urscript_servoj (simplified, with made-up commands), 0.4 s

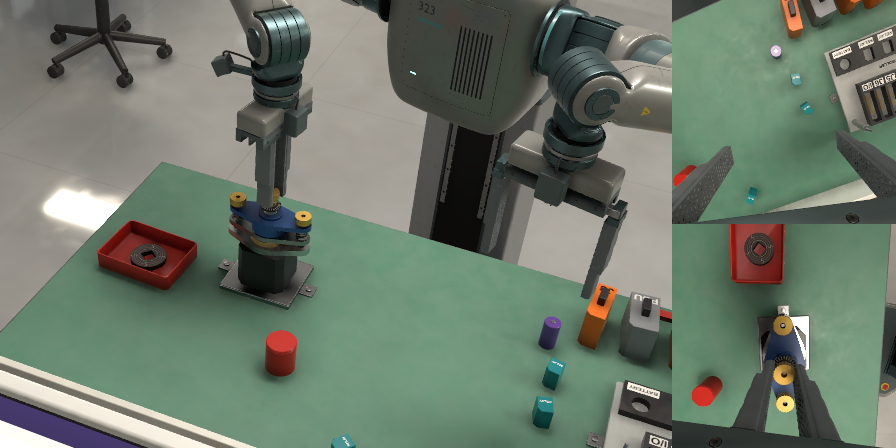R joints 129 15 -126 99 -53 65 150, 579 -51 174, 0 0 -100, -100 -6 0, 24. L joints 119 54 -98 96 108 -103 43, 582 371 265, 0 0 -100, 0 100 0, 128. Torso joints 613. Camera 1545 633 1051, -68 -40 -62, -56 83 8
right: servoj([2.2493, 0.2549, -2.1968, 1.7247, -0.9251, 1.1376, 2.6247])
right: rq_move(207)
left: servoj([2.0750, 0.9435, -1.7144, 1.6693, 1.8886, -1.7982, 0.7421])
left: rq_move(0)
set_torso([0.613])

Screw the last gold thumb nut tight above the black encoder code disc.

right: servoj([2.2518, 0.2543, -2.1999, 1.7258, -0.9220, 1.1365, 2.6400])
right: rq_move(171)
